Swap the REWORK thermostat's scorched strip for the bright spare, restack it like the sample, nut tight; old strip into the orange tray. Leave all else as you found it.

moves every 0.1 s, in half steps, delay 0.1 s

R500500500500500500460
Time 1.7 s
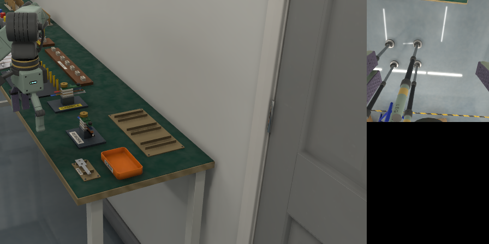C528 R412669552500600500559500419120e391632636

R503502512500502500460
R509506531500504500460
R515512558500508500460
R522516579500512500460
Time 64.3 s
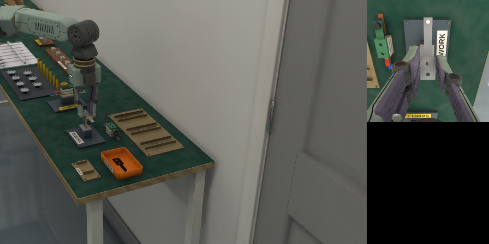C528 R436695619500600500414500448021e354640659

R500500500
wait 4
R500500502
hold
hold
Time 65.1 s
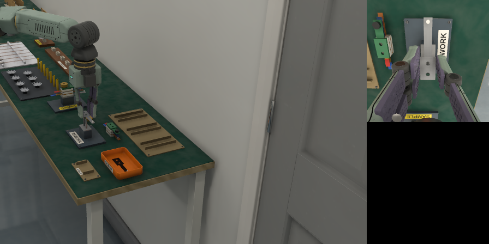C528 R436695620500600500414500448021e354640659

hold
R500502500
R500504498
R500504498
R500504500
hold
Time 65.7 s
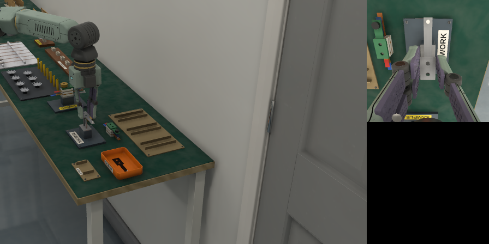C528 R436695619500600500414500448021e354640659

R500502500
R500502500
hold
R500504500
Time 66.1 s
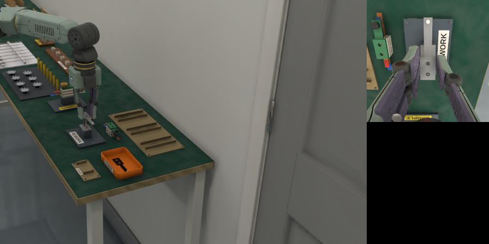C528 R436696620500600500414500448021e354641659

R500504500
R500506500
R500506500
hold
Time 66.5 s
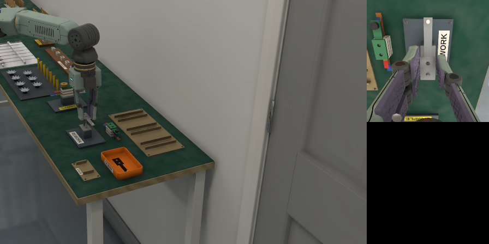C528 R436697620500600500414500448021e354641659

R500502500
R500502500
R498504500
hold
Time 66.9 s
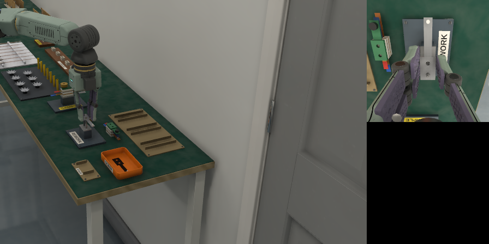C528 R436698620500600500414500448021e354641659

R500502500
hold
R502500500
R502500500
R500502502
R500504502
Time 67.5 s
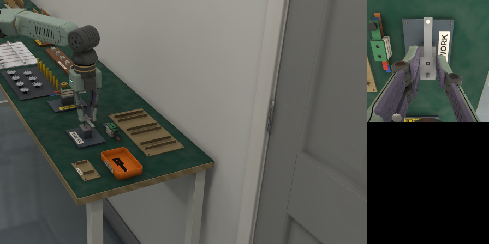C528 R436698620500600500414500448021e354641659

R500506500
R500508498
R500510498
R500510500
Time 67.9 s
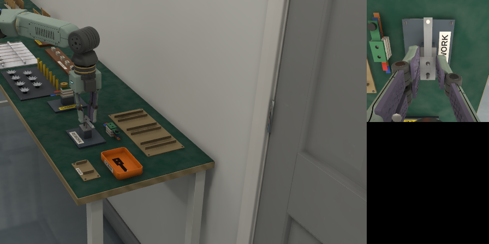C528 R436700620500600500414500448021e354642659

R500510500
R500512500
R500512500
R500510500
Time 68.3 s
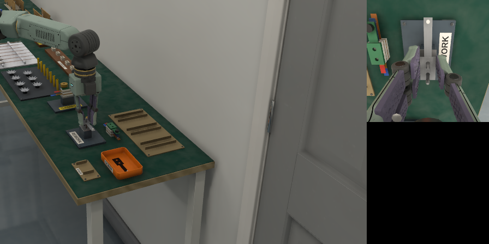C528 R436702619500600500414500448021e355643660

R500510500e503510503
R500512500e503510503
R500512500e502508502
R500510500e500506502
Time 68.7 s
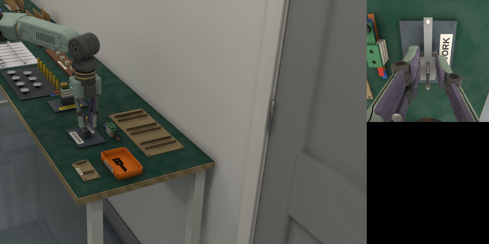C528 R436704620500600500414500448021e355645660

R500506500
R500506500
R500506500
hold
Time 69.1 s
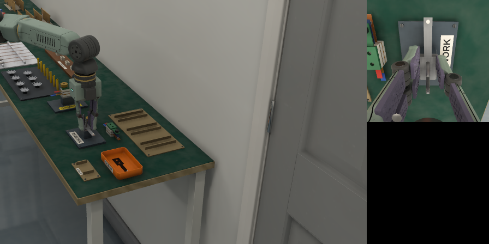C528 R436706619500600500414500448021e355645661

hold
R500502500502500500514
hold
hold
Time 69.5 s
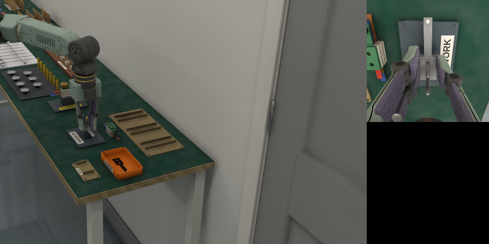C528 R436706620501600501415501448027e355645660

R498502500
hold
hold
R500490500
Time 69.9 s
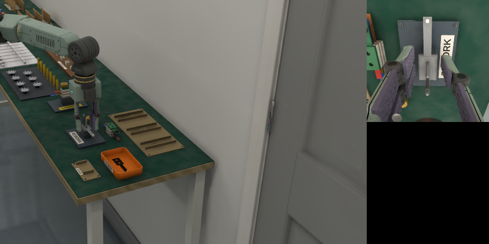C528 R435706620500600501414501448036e355645661

R500474500
R500456500
R500442500
R504444501
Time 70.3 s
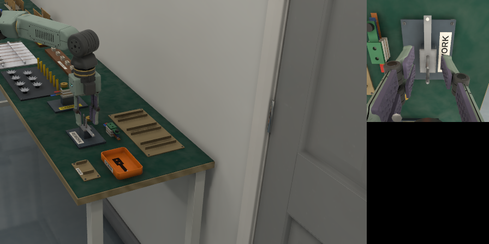C528 R435698620501600501414501448036e354641659

R510456506
R521472514
R538492524
R552512533
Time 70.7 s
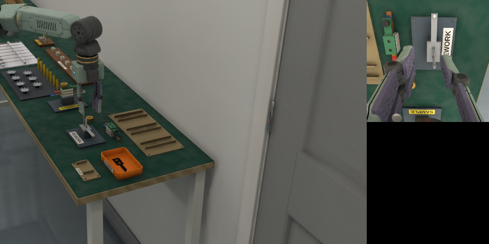C528 R440691623500600501414501448036e357639658

R562530541e547526498
R560542538500500500500e545534500
R545550529
R529548518
